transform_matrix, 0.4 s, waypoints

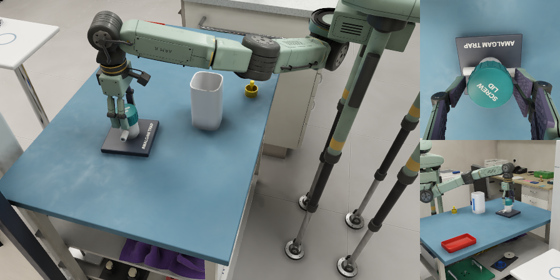R 674 476 100, 0 0 -100, -21 98 0, 73. Base. Camera 183 1042 748, 27 -63 -73, -92 -39 0
matrix: -0.979 -0.206 0.001 0.674 -0.206 0.979 -0.004 0.476 0.000 -0.004 -1.000 0.100; gripper: 0.073
base: 0.000 0.000 0.000

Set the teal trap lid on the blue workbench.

matrix: -0.956 0.294 -0.001 0.674 0.294 0.956 -0.004 0.476 0.000 -0.004 -1.000 0.100
